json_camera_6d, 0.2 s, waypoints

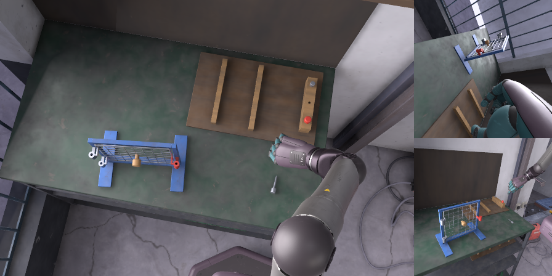R 208 29 1262, 3 -27 96, -100 -3 3, 23, tips 15 21 124, 15 73 125, 6 43 74, -10 40 66, -21 39 59. Base. Camera 2282, 0 -25 -97
{"arm": {"position": [0.208, 0.029, 1.262], "rotation": [-0.020, 0.963, 0.268, -0.999, -0.029, 0.027], "gripper": 0.023, "thumb": [0.015, 0.021, 0.124], "index": [0.015, 0.073, 0.125], "middle": [0.006, 0.043, 0.074], "ring": [-0.010, 0.040, 0.066], "little": [-0.021, 0.039, 0.059]}, "base": [0.000, 0.000, 0.000]}

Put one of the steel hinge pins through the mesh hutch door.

{"arm": {"position": [0.207, 0.036, 1.270], "rotation": [0.151, 0.955, 0.256, -0.988, 0.141, 0.055], "gripper": 0.023, "thumb": [0.015, 0.021, 0.124], "index": [0.015, 0.074, 0.125], "middle": [0.006, 0.043, 0.075], "ring": [-0.010, 0.040, 0.066], "little": [-0.021, 0.039, 0.059]}, "base": [0.000, 0.000, 0.000]}
